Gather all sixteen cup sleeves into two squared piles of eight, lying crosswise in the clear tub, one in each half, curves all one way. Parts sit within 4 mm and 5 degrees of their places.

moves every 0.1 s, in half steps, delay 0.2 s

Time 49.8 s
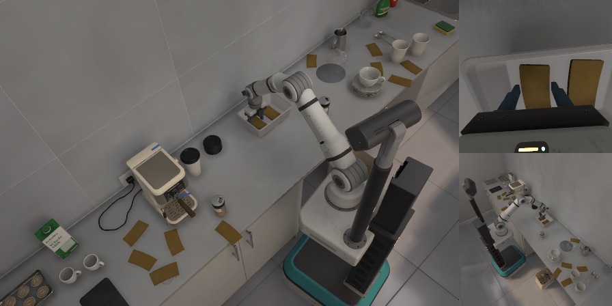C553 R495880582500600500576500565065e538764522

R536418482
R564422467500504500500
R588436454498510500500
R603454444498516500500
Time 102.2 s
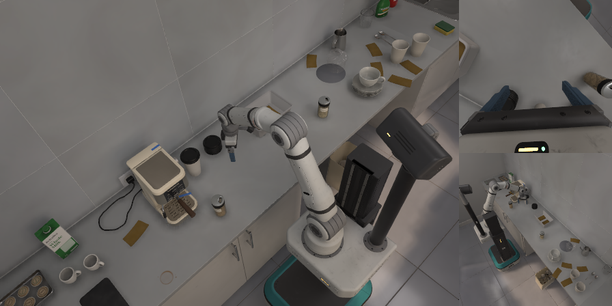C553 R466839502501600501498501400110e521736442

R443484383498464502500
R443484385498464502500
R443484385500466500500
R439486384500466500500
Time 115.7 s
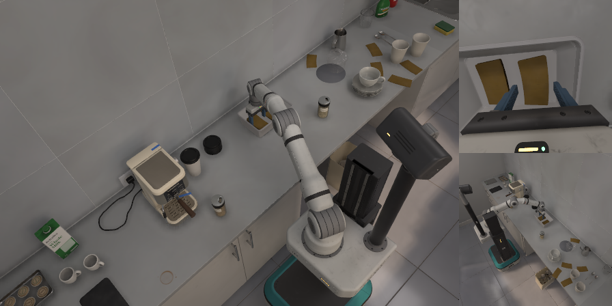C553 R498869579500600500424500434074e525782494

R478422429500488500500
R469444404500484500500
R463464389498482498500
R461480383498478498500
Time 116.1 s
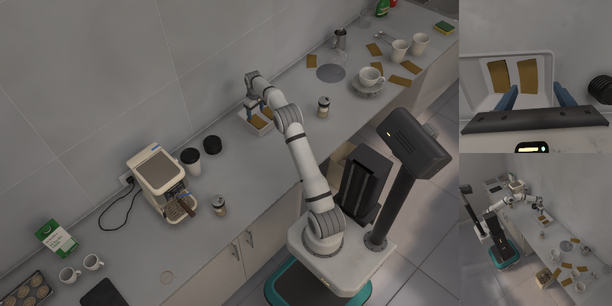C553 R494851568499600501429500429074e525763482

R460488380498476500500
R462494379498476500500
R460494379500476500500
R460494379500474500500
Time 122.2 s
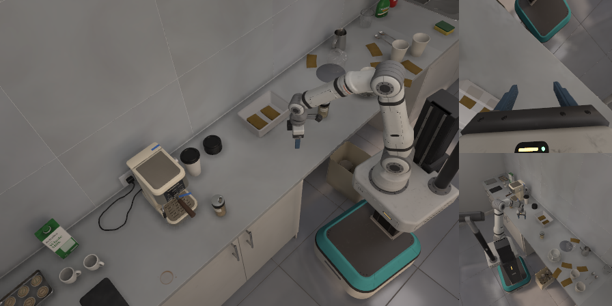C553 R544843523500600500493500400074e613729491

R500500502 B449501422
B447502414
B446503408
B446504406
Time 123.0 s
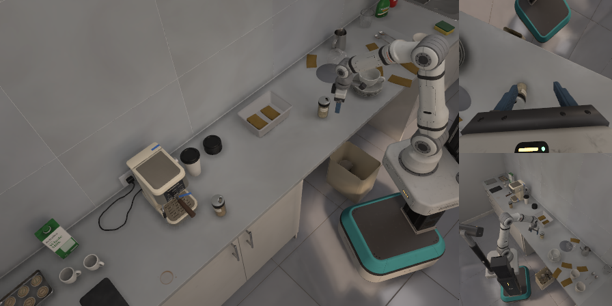C553 R604843572500600500461500408074e659729520

B467508441
R494502499 B475509460
B481512482
R499498494 B490512497
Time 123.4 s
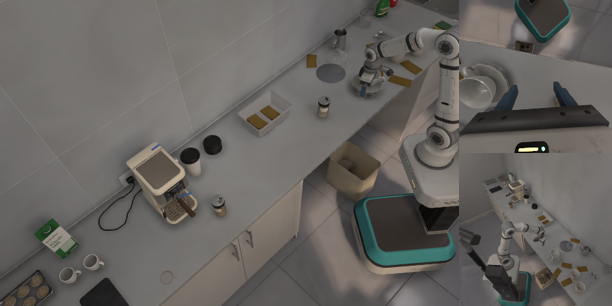C553 R636843591500600500443500418074e678729528

hold
R494502501 B499512503
B500512500
B500512496
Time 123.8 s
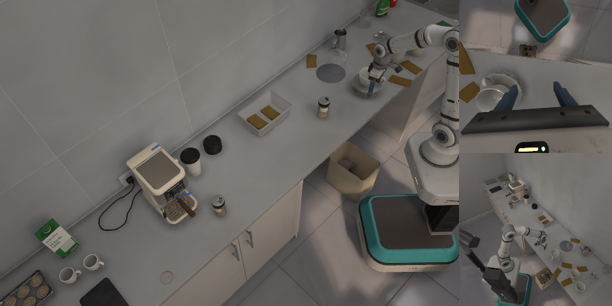C553 R641843593500600500441500419074e680729529

B501512492
B501512486
B501512481
B502512477
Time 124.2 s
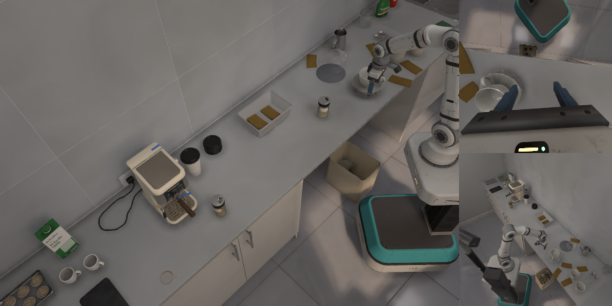C553 R641843593500600500441500419074e680729529

R502500500 B503512474
B503512471
B502512469
B503512468
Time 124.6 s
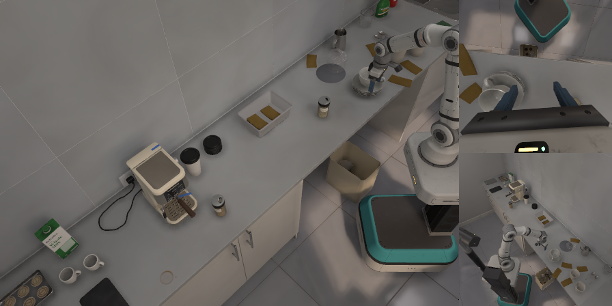C553 R643843595500600500439500421074e680729530

B503511469
B503511469
B503511469
B503511470
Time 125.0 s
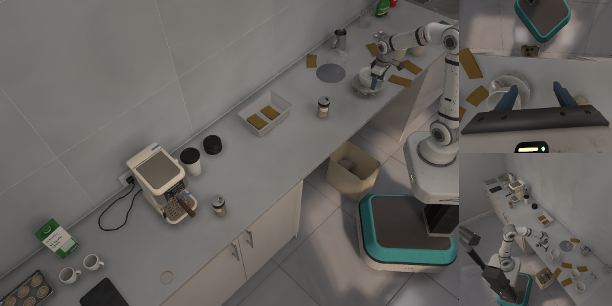C553 R647843598500600500435500424074e681729531

B503511471
B503511474
B502511476
B502511478
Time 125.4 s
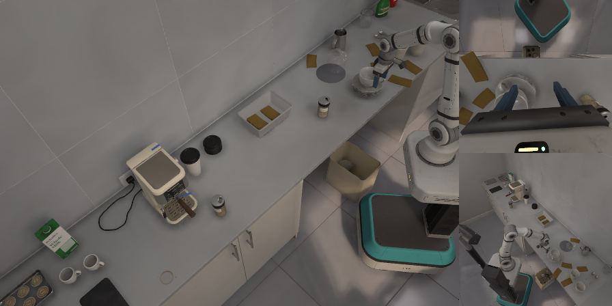C553 R651843601500600500431500427074e681729533

B502511483
hold
B500500506
B499500516
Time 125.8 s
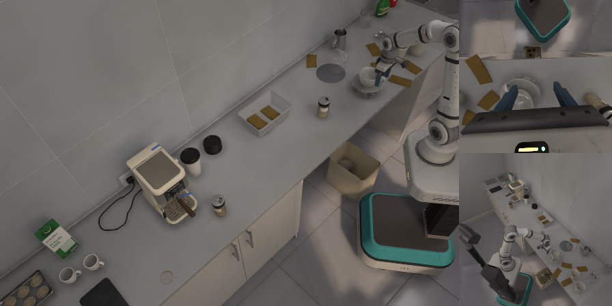C553 R653843602500600500430500429074e682729533

B499499520
hold
hold
hold
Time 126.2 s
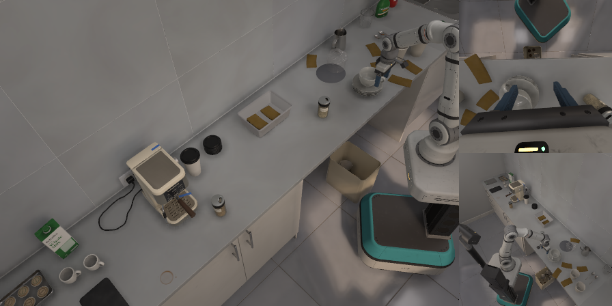C553 R652843601500600500431500428074e681729532

hold
hold
hold
hold
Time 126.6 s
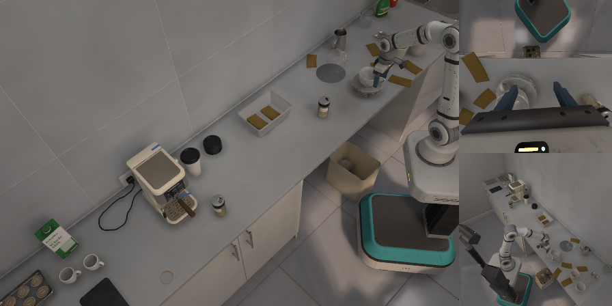C553 R651843601500600500432500427074e681729532

hold
hold
B500500500
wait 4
B500500499
B498500490
B496500475
B494500455
R504500502 B491500436
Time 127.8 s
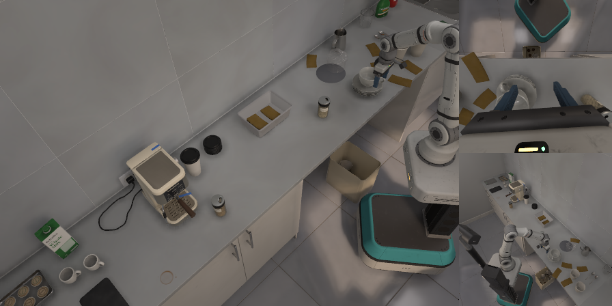C553 R651843601500600500431500428074e682729532

B488500415
R498500498 B503497513
B510494550
R486502500
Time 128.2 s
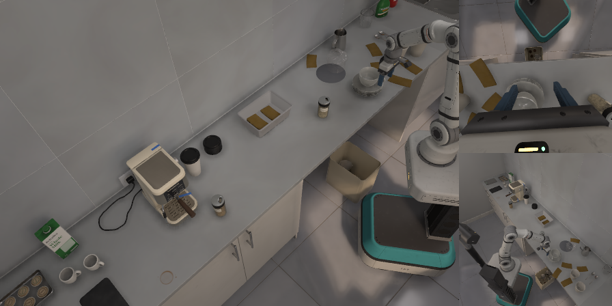C553 R665843604500600500424500436074e686729532

R487500494
R521498509
hold
hold
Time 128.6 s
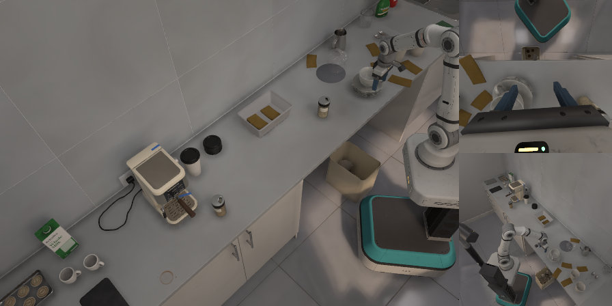C553 R651843598500600500431500427074e681729529

hold
hold
hold
hold
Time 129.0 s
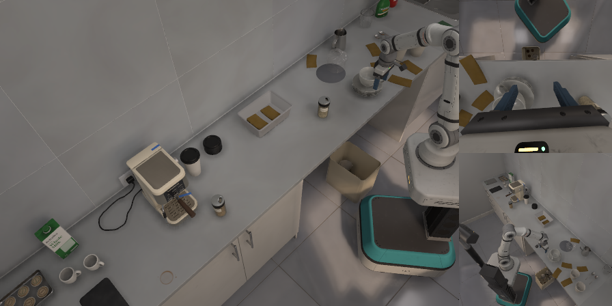C553 R650843597500600500431500427074e680729529

hold
B500500500
hold
hold
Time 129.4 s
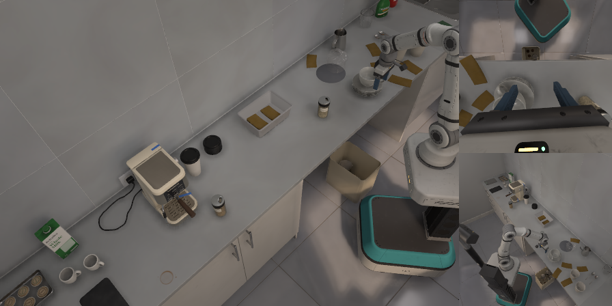C553 R650843597500600500431500427074e680729529

hold
hold
B500500501
B500500505
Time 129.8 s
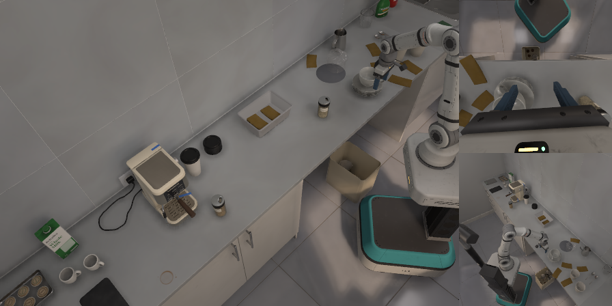C553 R650843597500600500431500427074e680729529

B501500509
B501500511
B501500510
B497500498
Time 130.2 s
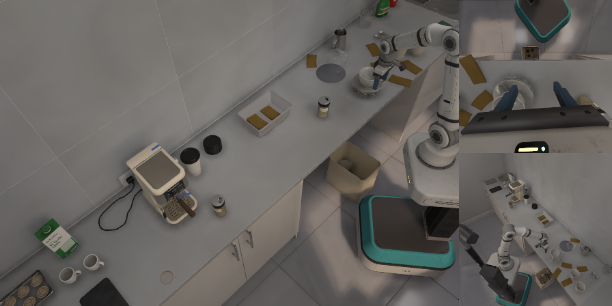C553 R649843597500600500432500427074e680729529

B487500498
B475500501
B465501502
B459501503
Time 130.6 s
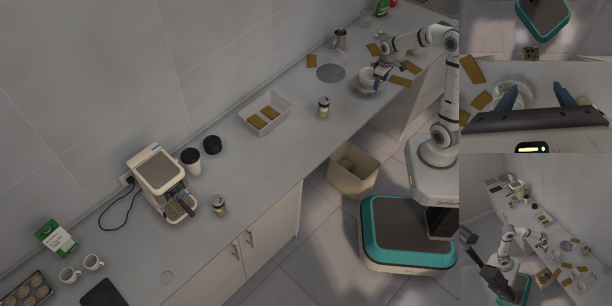C553 R652843596500600500433500426074e685729528

B458501506
B461502507
B468501506
B479501506
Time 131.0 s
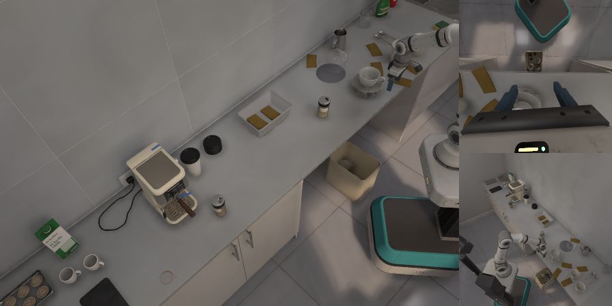C553 R669843593500600500434500425074e701729525

B492501503
B502501494
B508501482
B513500465
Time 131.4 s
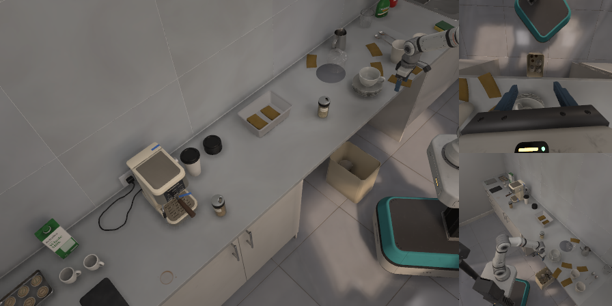C553 R672843592500600500434500425074e705729524

R502500500 B518500448
R500502502 B522500434
B526500422
R502498500 B529499409
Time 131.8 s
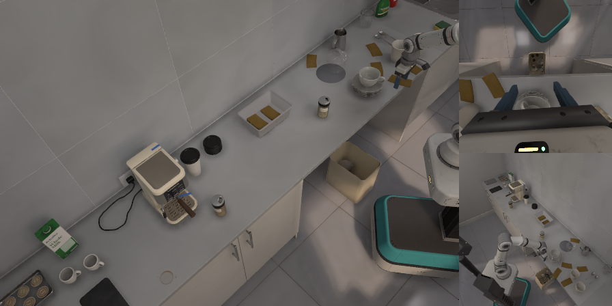C553 R675843598500600500428500431074e702729528

B531498399
B531498391
R502498496 B532496385
B534492389
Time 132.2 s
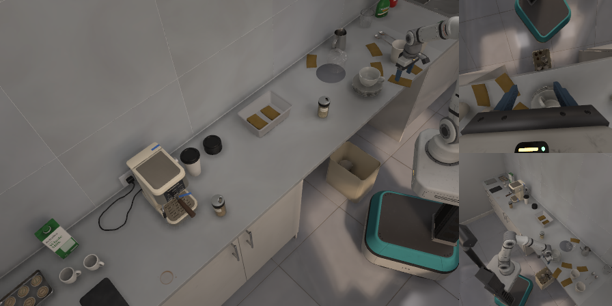C553 R684843610500600500416500446074e697729536

B531495397
B527498403
B527493415
B523491431
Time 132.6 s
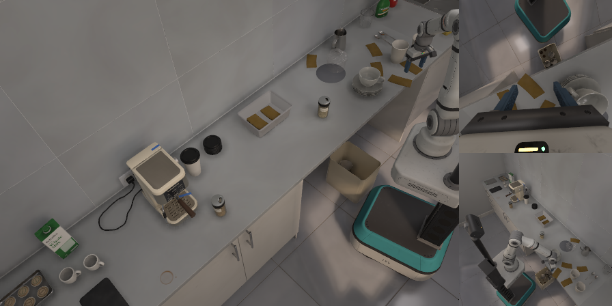C553 R702842619500600501405500470074e694729546

B516495445
R500492486 B513492459
B509489481
B504490491
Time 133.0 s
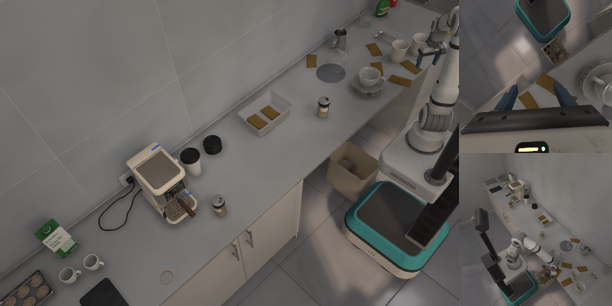C553 R714842623500600501401500487074e694729552

R499496494
hold
hold
hold
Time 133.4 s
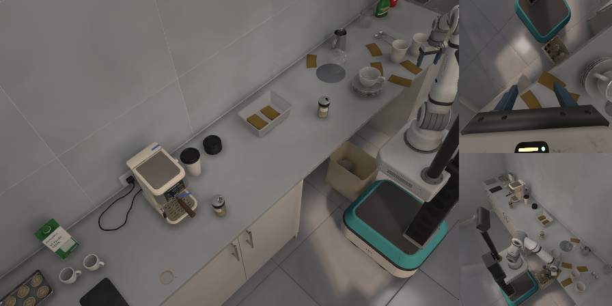C553 R714843625500600501401500488074e693729553

hold
hold
hold
hold
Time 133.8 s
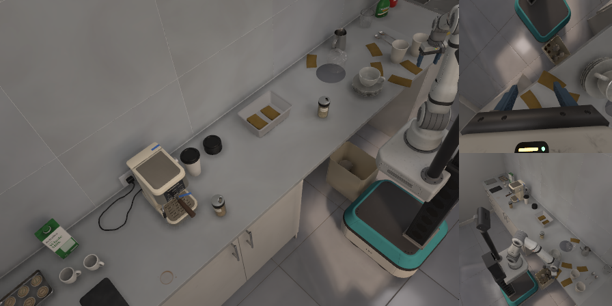C553 R714843625500600500401500488074e693729553

hold
hold
R484520512500484500500 B500500500
R469542525500466500500
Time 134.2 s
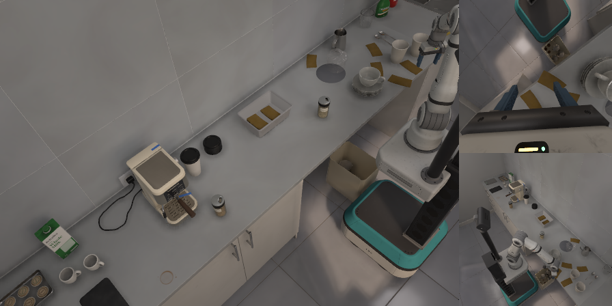C553 R714843625500600500401500488074e694729553

R458560535500444500500
R453568541500428500500
R451570541500420500500
R451568541500420500500
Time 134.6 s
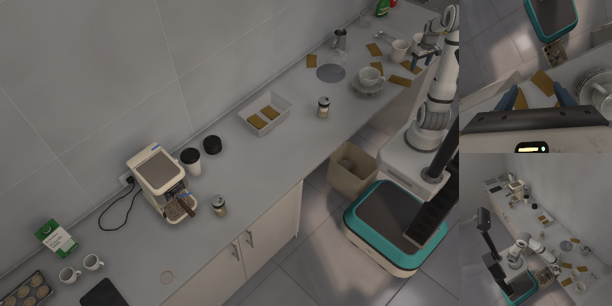C553 R706854632500600500412500452074e693733564

R458558533500436502500
R467546526502456502500
R480530518502476500500
R489518509500488500500
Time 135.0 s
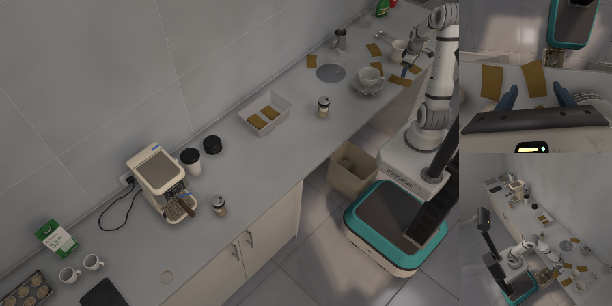C553 R697867639500600500443500418074e691739577

R496506504
hold
hold
hold
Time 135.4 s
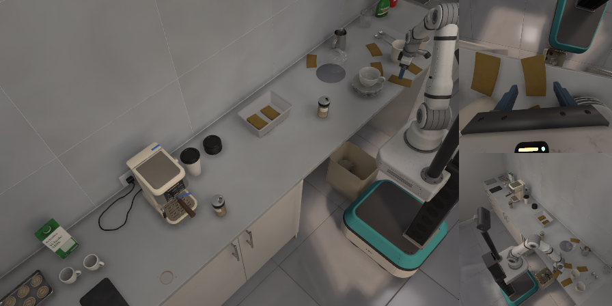C553 R695869640500600500448500415074e690741579

R500522500502500500500
R500544500
R500554500
R500548500
R500538500
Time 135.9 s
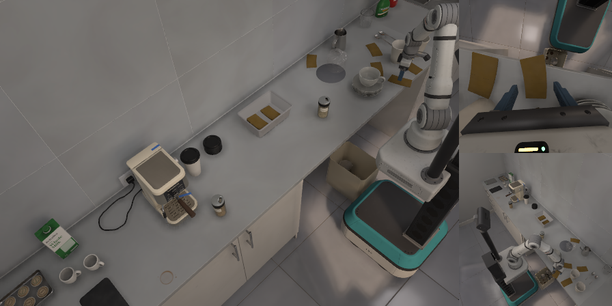C553 R695875640500600500448500415074e690744584

R500526500500500500460
R500516500500500500460
R500510500500500500460
R500504500500500500460
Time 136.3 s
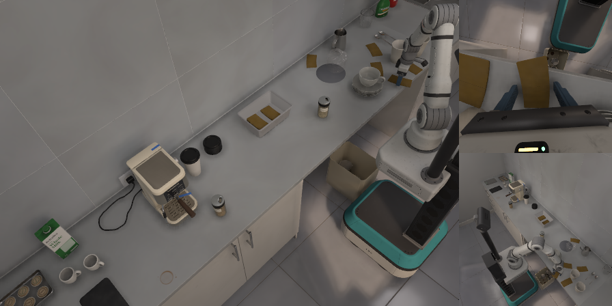C553 R695882640500600500448500415070e691747588

R500504498500500500460
R500504498500500500490
R500504498500500500490
R500504498500500500490
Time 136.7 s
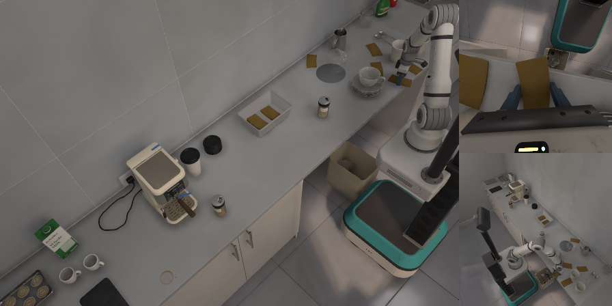C553 R695883640500600500448500415058e691747588

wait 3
R500476500
R500444500500498500500
R498408500500484500500
R494390499500468500500
R476392495500452500500
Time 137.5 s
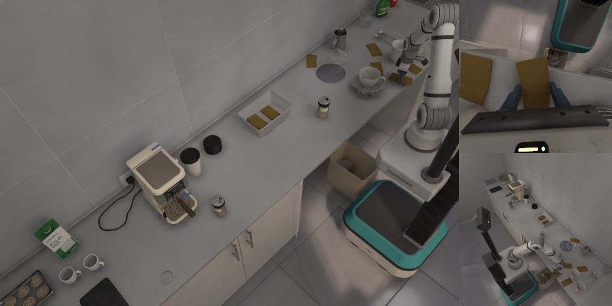C553 R695875640500600501449501414058e690742581

R453406488500440500500
R427432483498430500500
R410454479498424502500
R404474477498422502500
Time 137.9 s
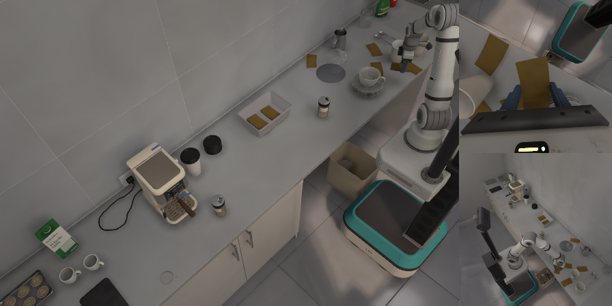C553 R689854639500600501485501401058e686734567

R404486477500422502500
R408494477500422502500
R412500480500422502500
R416500480500420502500
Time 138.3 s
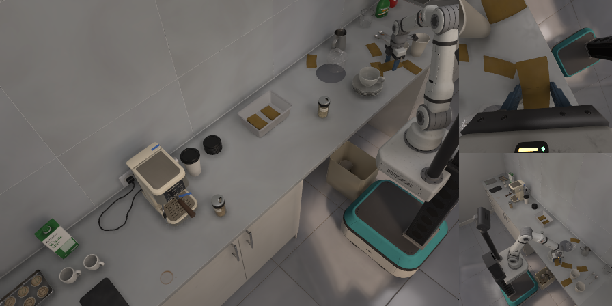C553 R669849634500600500541500409058e679732562

R420500481500420500500
R422500481500422500500
R422500481500422502500
R424500481498422502500
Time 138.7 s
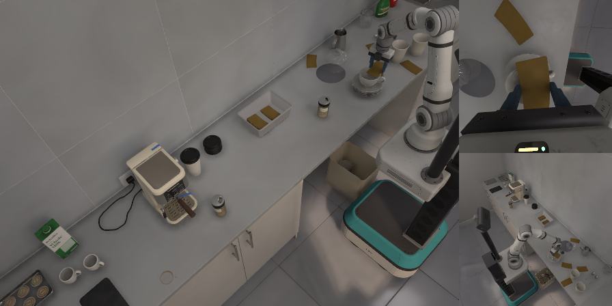C553 R651849629500600500584500446058e673732560

R426500481500422500500
R425500483500420500500
R427498483500420502500
R430498482498422502500
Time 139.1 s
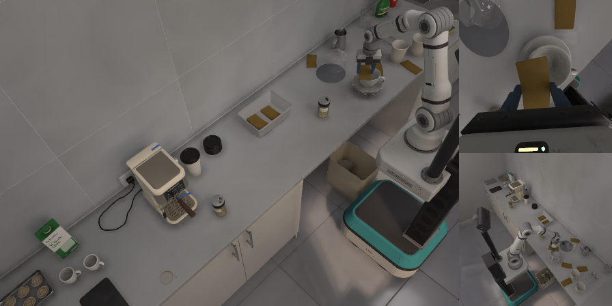C553 R635849625500600500600500501058e667733560

R430498482500422502500
R427500483500420500500
R427500483500420500500
R427500483500422502500
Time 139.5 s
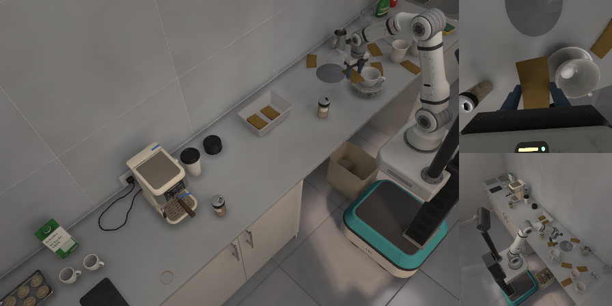C553 R620848621500600500583500556058e660734560

R430498482500422502500
R430498482500422502500
R427500483500420500500
R427500483500420500500
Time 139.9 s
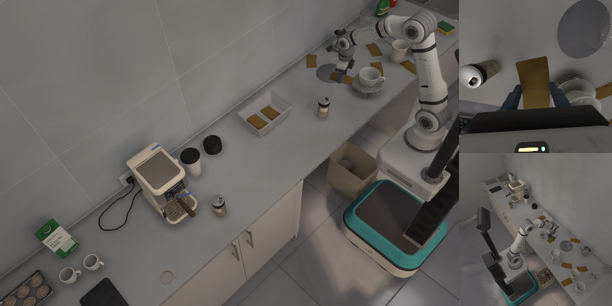C553 R605848617500600500538500592058e653737560

R428500481500422500500
R428498481500422502500
R425498483500420502500
R423500483500420502500
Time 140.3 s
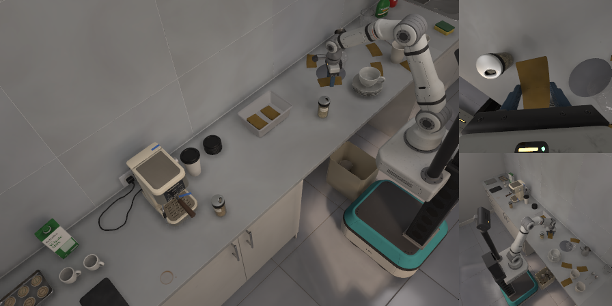C553 R589848613501600500482500598058e645740560

R424500481500422500500
R422500481500422500500
R420498481500420502500
R418500480500420502500
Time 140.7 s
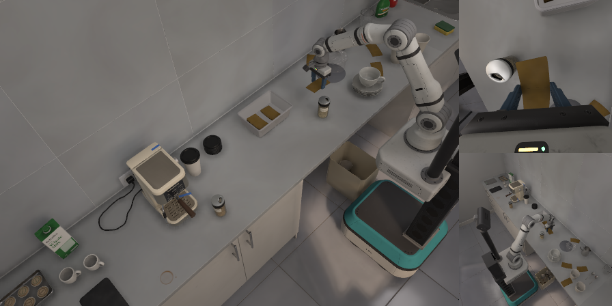C553 R573848609501600500431500572058e636745560

R414500480500422500500
R410500479500422500500
R406500477500422502500
R402498476500422502500
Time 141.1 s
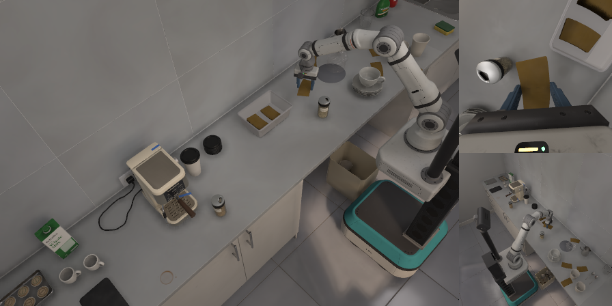C553 R555848605501600501402501522058e625753560

R396498474500422502500
R390500473500426500500
R392500475500432500500
R414500480500450502500
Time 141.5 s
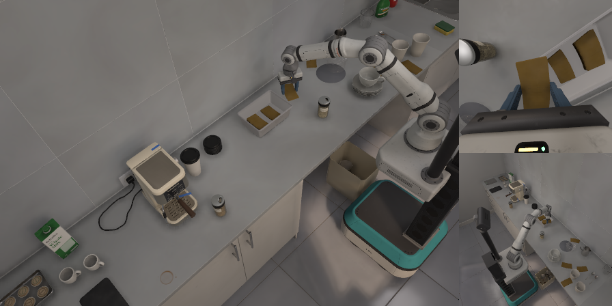C553 R534848600500600501406501465058e612766559

R439500485500468502500
R465498492500482502500
R480500496500490500500
R492500499
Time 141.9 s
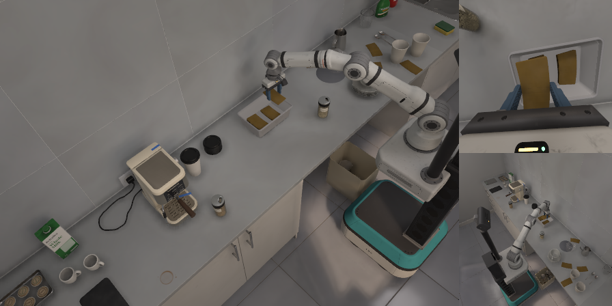C553 R518848595500600501422501437058e602780559

hold
R500498500500500502500
hold
hold
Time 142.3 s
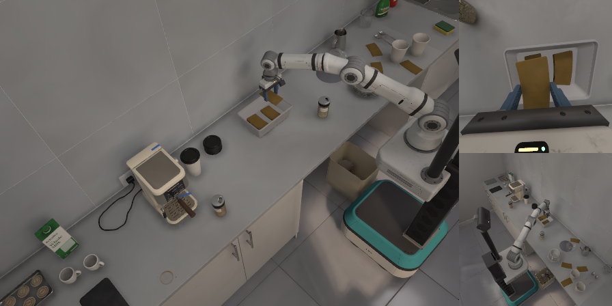C553 R516848595500600501424501435058e601782559

R502520502498500500500
R502546504
R501576506
R500594504
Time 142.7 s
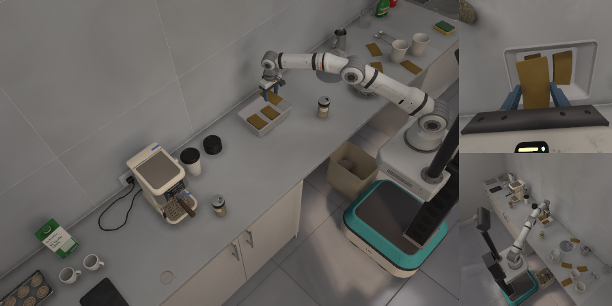C553 R516850595500600500424500435058e601783559

R500600502
R500592500
R500568500
R500544500
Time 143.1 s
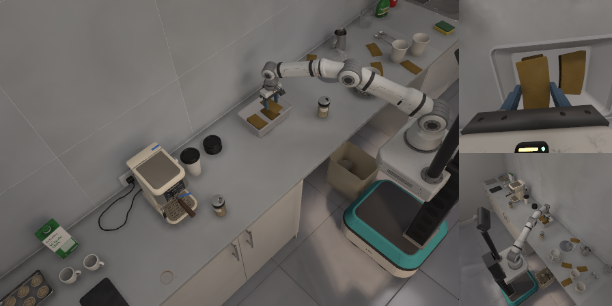C553 R516870596500600500424500435058e599790561

R500524500
R502516498
hold
hold
